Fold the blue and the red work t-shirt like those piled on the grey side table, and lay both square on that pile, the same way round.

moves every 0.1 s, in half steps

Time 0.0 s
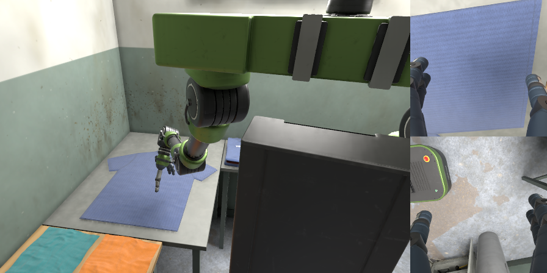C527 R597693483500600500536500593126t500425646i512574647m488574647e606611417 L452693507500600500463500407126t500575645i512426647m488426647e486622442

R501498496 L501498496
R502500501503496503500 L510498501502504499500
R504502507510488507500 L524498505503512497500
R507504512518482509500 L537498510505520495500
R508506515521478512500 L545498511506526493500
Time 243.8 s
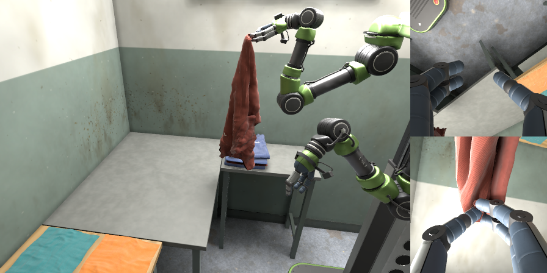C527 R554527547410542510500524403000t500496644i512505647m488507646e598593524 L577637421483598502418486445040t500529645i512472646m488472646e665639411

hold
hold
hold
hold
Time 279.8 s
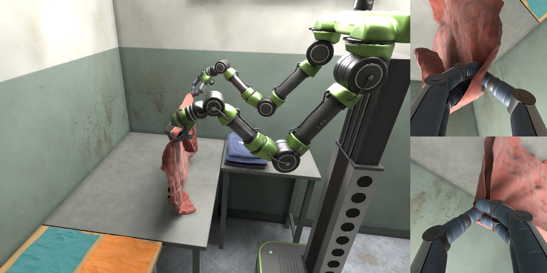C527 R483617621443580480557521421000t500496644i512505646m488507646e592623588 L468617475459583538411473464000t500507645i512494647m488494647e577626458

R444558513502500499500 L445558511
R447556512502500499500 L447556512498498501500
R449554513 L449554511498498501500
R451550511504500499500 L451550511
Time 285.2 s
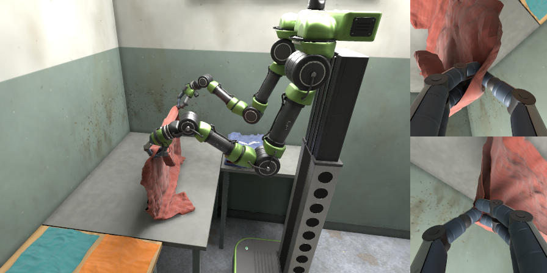C527 R461639626445581483558523422000t500496644i512504646m488507646e572635587 L446639480458584535411471464000t500507645i512494647m488494647e562637464

R541498493 L540498492 B514499500
R539498494 L540500492 B513500500
R537496494 L538498492 B513500500
R535498493 L536498491 B512499500
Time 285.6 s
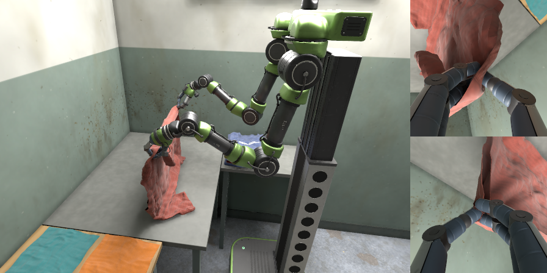C527 R461639626445581482558522422000t500496644i512504646m488507646e571636586 L446639480458584535411471464000t500507645i512494647m488494647e562638465

R531498492 L531498492 B511499500
R530500496 L531498494 B509500500
R528498497 L528498496 B508500499
R526496495 L526498495 B508499500
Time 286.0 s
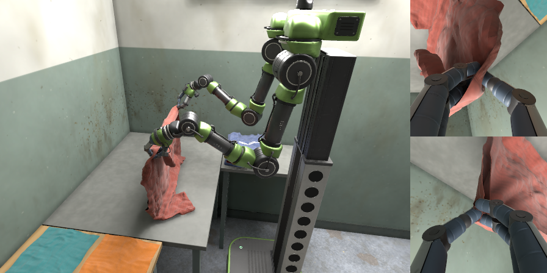C527 R462639626445582482558522422000t500496644i512504646m488507646e570637585 L446639480458584535411471464000t500507645i512494647m488494647e562639466

R522498496 L523498494 B507499500
R518498497 L518500497 B506500500
R515498498 L514498496 B504500500
R513498497 L513498497 B503500500
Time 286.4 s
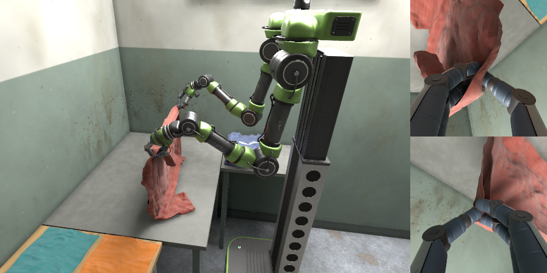C527 R462639626445582482558522422000t500496644i512504646m488507646e570638585 L447639480458584535411471464000t500507645i512494647m488494647e562639466

L511498497
B501500500
hold
hold
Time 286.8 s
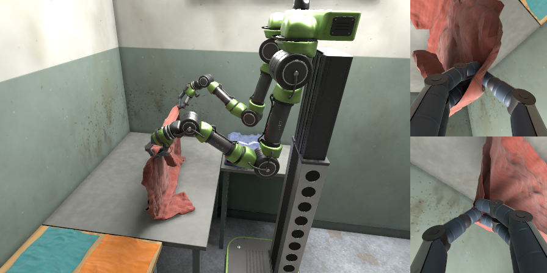C527 R463639626445581482558522422000t500496644i512504646m488507646e570638585 L447639480458584535411471464000t500507645i512494647m488494647e562639466

R502498501
hold
hold
hold
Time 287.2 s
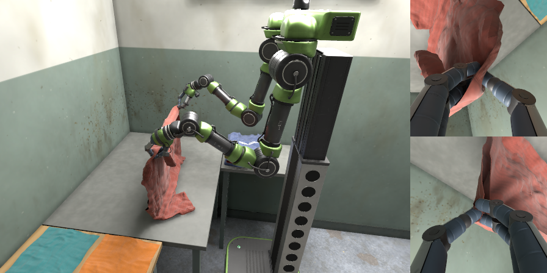C527 R462639626445582482558522422000t500496644i512504646m488507647e570638585 L447639480458584535411471464000t500507645i512494647m488494647e562639466

hold
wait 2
Re495506503 Le494506500
R502496499e491512504 Le490514499
Re488520507 L502496499e485520500
